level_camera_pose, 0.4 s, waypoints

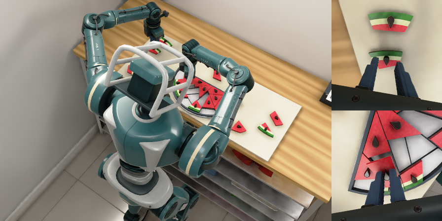R 105 1446 1110, 0 100 0, 0 0 -100, 11. L -54 1454 1338, 2 100 -1, 55 -2 -83, 30. Base. Camera 1521, 0 84 54, 100 0 0
R526861528500600500500500400011 L487863584502600499555498417030 B500500500

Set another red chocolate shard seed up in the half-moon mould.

R527863527500600500500500400008 L486866584501600499555498416030
